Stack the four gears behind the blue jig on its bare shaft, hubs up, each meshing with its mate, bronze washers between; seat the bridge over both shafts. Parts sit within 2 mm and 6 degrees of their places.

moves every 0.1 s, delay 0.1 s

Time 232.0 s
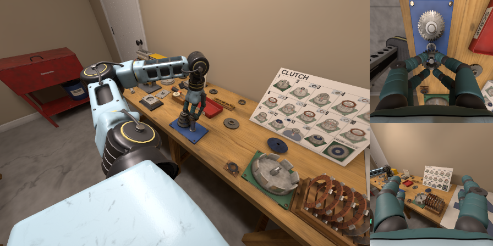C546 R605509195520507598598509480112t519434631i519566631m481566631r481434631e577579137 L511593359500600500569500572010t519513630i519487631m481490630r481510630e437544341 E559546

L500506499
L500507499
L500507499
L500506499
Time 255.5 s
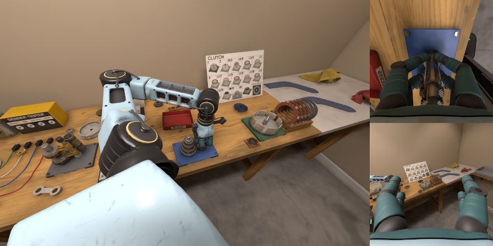C546 R605508195520507598598509480112t519434631i519566631m481566631r481434631e577579137 L519612332500600499529499404013t519515630i519486630m481486631r481515630e444550345 E559546

L499482499t499505500
L499468499i500497500m500497500
L499457500
L499452500
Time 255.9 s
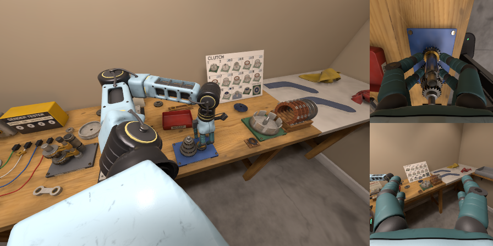C546 R605508195520507598598509480112t519434631i519566631m481566631r481434631e577579137 L519604332500600499529499404029t518522631i519478631m481478631r481523631e444549345 E559546

L498453501
L494461505502499501500
L487470511504498501500
L477479522508496501500
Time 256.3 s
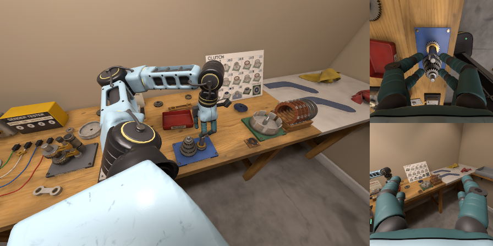C546 R605509195520507598598509480112t519434631i519566631m481566631r481434631e577579137 L518589333500600501529501404029t518522631i519477631m481477631r481523631e444548345 E559546

L467485532512495501500
L459490539514494502500
L455494543516494502500e459475464
L453497545516493502500e460478460
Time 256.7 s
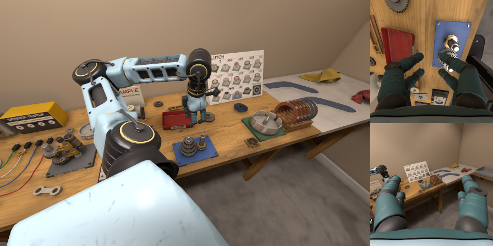C546 R605508195520507598598509480112t519434631i519566631m481566631r481434631e578579137 L507584344498599514535514407029t518522631i519477631m481477631r481523631e434542339 E559546

L453499547516494501500
L452500547516494500500
L452502547517494500500
L452504546517494500500
